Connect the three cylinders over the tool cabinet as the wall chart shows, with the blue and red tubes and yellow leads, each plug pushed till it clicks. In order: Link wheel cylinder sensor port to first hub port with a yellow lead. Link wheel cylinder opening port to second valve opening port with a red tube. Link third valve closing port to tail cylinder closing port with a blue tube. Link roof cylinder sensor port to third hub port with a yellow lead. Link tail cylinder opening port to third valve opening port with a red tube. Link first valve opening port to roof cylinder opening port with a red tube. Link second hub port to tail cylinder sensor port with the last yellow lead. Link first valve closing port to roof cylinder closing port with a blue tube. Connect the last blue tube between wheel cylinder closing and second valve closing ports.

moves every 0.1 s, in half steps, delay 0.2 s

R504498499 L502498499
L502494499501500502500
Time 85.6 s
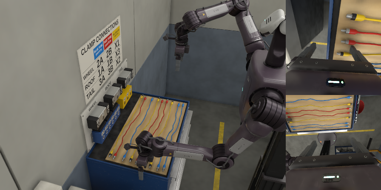C536 R549679560500600500528500596110e623600580 L500774455500600500528500596110e587724434

L502486499503500507500
L504472499504500516500
L505456496506500521460
L510444487508496525460
L517440478507490528460
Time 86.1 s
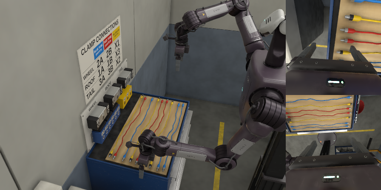C536 R549679560500600500528500596110e623600580 L500769455492600502528500596110e590725434

L527438466506484526500
L537438451505480524500
R501500497 L542438443504476522460
L543438440502476523460
L541440441502476521460
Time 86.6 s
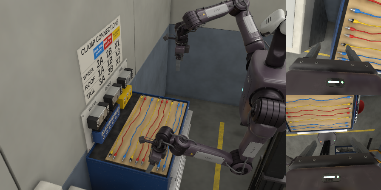C536 R549679560500600500528500596110e623600580 L507753446468595505515500599074e607729430

L540444443501478519471
L533456457500482515500
L521472472500488511500
L511484485500494504500
hold
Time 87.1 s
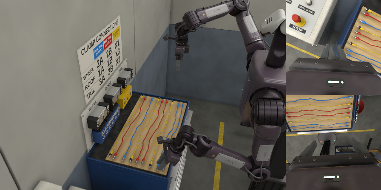C536 R549679560500600500528500596110e622600580 L516738433451587498495500600024e623729423

hold
hold
hold
hold
hold
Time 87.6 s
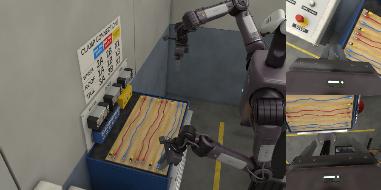C536 R549679560500600500528500596110e622601580 L517737431451587497493500600024e624729422

L505498496
hold
L504500499
hold
hold
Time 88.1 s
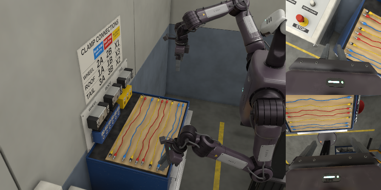C536 R549679560500600500528500596110e622600580 L517737431451587497493500600024e625729422

B501499500
B507492500
B518481499
B528471498
L495498515498500501500 B534465498
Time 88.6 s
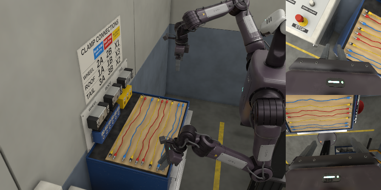C536 R548678561500600501528499596110e622601582 L517737432450587497493499600024e624729423

B534464498
L500500504 B529469498
B519480499
B508493500
hold
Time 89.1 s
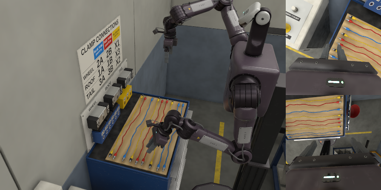C536 R536680587501600499529501596110e611601603 L503737459450587496494501600024e613729444

hold
hold
hold
hold
hold
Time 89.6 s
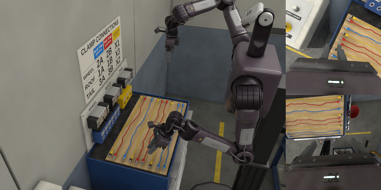C536 R538678583500600501528499596110e610600605 L505737455450586498494499600024e612729446

hold
hold
hold
R502498495
R497502499
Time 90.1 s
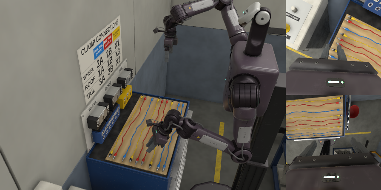C536 R537679586500600500528500596110e610600605 L504737457450587497494500600024e612729446

R497506497497496499500
R498508490497494499500
R500508483498490501500e487510505
R499510477496486501500e484516509
R495514472494484500500e480518508
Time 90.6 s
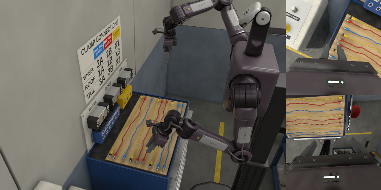C536 R536680584500600499525501597110e609601605 L504737457450587497494500600024e612729446

R493518466492482501500e478520509
R491520461490480502500e477524512
R489522457490478502500e475530512
R490522454489474504500e473534513
R492522449485472506500e476536516 L502498499
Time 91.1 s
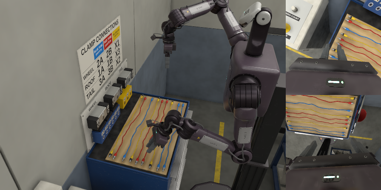C536 R533685575500600492508508599110e605606608 L504737457450587497494500600024e612729446

R493522445483472507500e474540517
R491520441483472507500e472546516
R491518439482470509500e473550518
R491516439479470513500e477552518
R491512439477472513500e480556519
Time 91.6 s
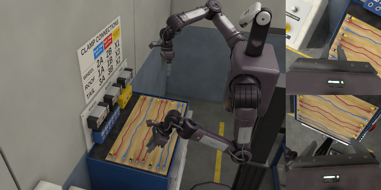C536 R530691560499597478481522596110e598616612 L504737457450587497494500600024e612729446

R491508441476472514500e481562518
R491504445476474516500e483566517
R489500451476476520500e490566517
R488494453475478523500e494570517
R484490461475482523500e498572516
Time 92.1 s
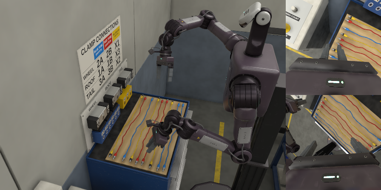C536 R527694544494590457453536581110e593632617 L504737457450587497494500600024e612729446

R482488471476486525500e503572512
R477486481476488527500e508574514
R475484493477492529500e516574513
R474484506479496528500e522576511
R473484518482500529500e525570509
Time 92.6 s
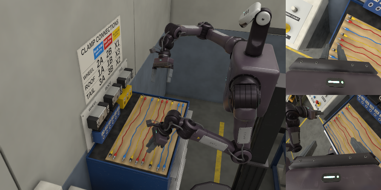C536 R521691536483575436433539563110e593651622 L504737457450587497494500600024e612729446

R471486529484504530500e532566509
R472488537489508530500e535566505
R472492542494510533500e533564502
R469492536500510537500e531562496
R467488524506508543500e519568484
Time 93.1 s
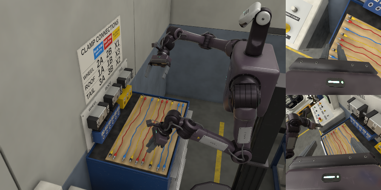C536 R512687544462557428425527561110e602670625 L504737457450587497494500600024e612729446

R464478502514508550500e504578468
R463466478518510555500e491586452
R467452466520514555500e481586437
R475442469519518548500e477582427
R483438485516524541500e479576420
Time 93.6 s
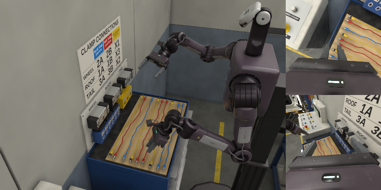C536 R502682546433540437428486568110e606690619 L504737457450587497494500600024e612729446

R488444507512530534500e488572416
R491458532505538524500e500568414
R496480555496546510500e511564414
R501508577484552498500e524560415
R510540593472556485500e538554418
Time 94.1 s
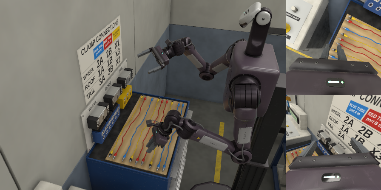C536 R498668548409522464458459581110e602711597 L504737457450587497494500600024e612729446

R519572600464556474500e549546424
R531596598459556469500e556536434
R542610593459554467500e559530448
R554616586462550466500e557522460
R566614579469546465500e556516467
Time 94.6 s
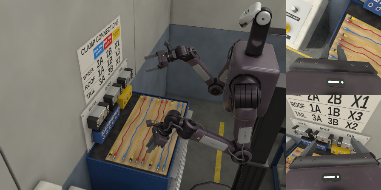C536 R503686574407538504500490600110e614725576 L504737457450587497494500600024e612729446

R574608571474542467500e553512472
R579598563481536469500e549508478
R581590556485530469500e545504482
R580580550488526470500e542500485
R580568543491522473500e539500489
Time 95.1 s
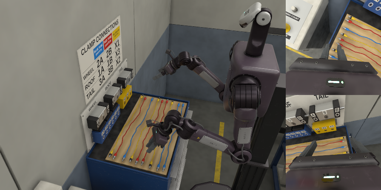C536 R522716594430567523539508592110e629730564 L504737457450587497494500600024e611729446

R575558537495518476500e533500491
R568548531495516478500e527500493
R559538524497512482500e522498495
R548528517498510486500e518498497
R538520513497508488500e513498499
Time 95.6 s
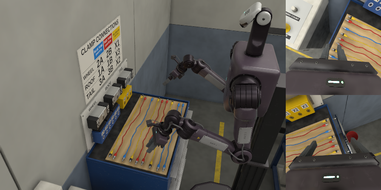C536 R542733605452583529556503583110e640730559 L504737457450587497494500600024e611729446

R525512507e506500500
R512506502500502496500e503500501
R504502500e500500504
R503498501500500500500e499500503
hold
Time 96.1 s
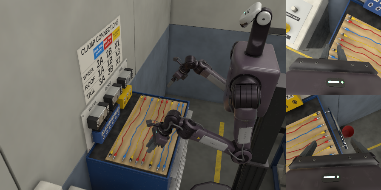C536 R549737607460587530560500580110e643729558 L504737457450587497494500600024e611729446

hold
R493504499500506500500 L495502504500494500500
R483508500501512502500 L484508509500488500500
R467516505501520502500 L470516516500480500500
R455524505501530502460 L460524523500470500500
